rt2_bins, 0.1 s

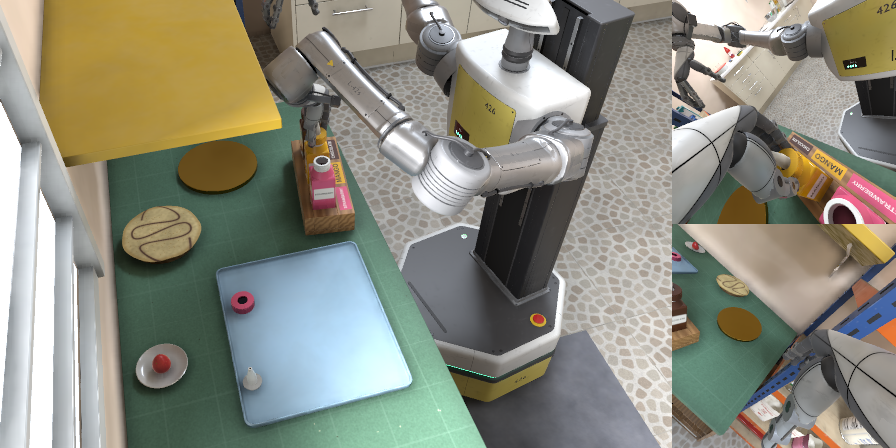R 406 -419 1064, 0 0 -100, 100 0 0, 104, tips 9 -10 133, 25 112 135, 7 113 135, -11 113 131. L 519 -53 994, 0 0 -100, 65 76 0, 39, tips 14 -23 134, 25 -78 135, 6 -78 135, -11 -72 131. Base. Camera 960 938 1815, -31 -63 -71, -90 44 0

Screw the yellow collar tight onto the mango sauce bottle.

0 128 128 128 128 128 128 0 128 128 128 128 128 128 128 128 128 128 128 128 128 128 128 128 128 128 196 128 128 128 128 128 128 128 128 128 128 128 128 128 128 128
